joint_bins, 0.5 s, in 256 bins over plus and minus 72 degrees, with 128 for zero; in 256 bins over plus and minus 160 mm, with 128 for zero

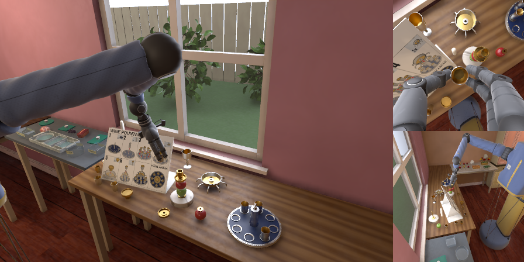R joints 110 43 -126 113 -68 -11 -77, 750 -324 248, 22 -17 -96, -58 -81 1, 28, tips 0 -26 177, 15 25 178, -15 25 178. Torso joints 868. Base. Camera -63 -1069 898, 75 49 -44, 53 -85 -4

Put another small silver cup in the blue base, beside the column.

131 142 125 117 128 129 113 23 128 128 128 128 128 128 128 128 128 129 128 128 128
